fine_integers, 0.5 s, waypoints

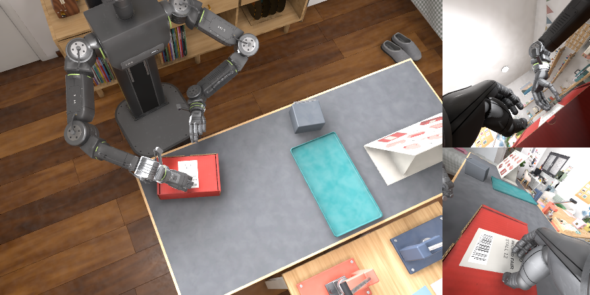R 635 -112 89, -11 13 -99, 74 67 1, 36, tips 12 15 104, 18 64 105, 3 64 105, -10 63 101, -23 66 92. L 528 6 114, 77 -43 -47, -41 23 -88, 14, tips 13 -26 104, 20 -52 105, 5 -52 105, -8 -34 56, -18 -33 50. Base. Camera 1031 -222 1440, -30 21 -93, 53 85 3
63490,-11183,8922,-12077,-27315,-1195,3598,1230,1544,10430,1754,6368,10501,310,6436,10531,-1027,6307,10147,-2316,6590,9215,52793,625,11388,-11750,20017,-11971,1363,1320,-2596,10425,1996,-5239,10482,512,-5198,10475,-848,-3351,5574,-1763,-3299,4982,0,0,0

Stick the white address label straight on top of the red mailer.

60847,-9742,8574,-12049,-27250,-1158,3642,1232,1583,10430,1752,6372,10499,292,6411,10526,-1035,6350,10238,-2310,6607,9214,52859,634,11351,-11754,20024,-11962,1489,1342,-2511,10420,1994,-5175,10483,510,-5206,10473,-854,-3341,5570,-1736,-3303,4991,17,-44,10
